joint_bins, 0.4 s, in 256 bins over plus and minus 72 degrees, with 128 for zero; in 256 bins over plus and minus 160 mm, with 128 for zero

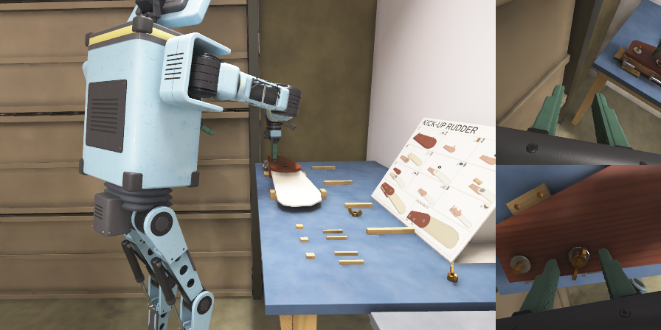R joints 86 15 -87 64 -101 83 95, 555 -98 73, 0 1 -100, -71 -70 0, 48. L joints 20 43 -18 134 -147 66 21, 451 215 168, 75 -35 -57, -42 -91 0, 35. Torso joints 506. Base. Camera -564 -914 348, 73 64 -23, 65 -76 -2

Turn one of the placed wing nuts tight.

130 128 124 127 131 126 44 111 128 128 128 128 128 128 128 81 128 128 128 128
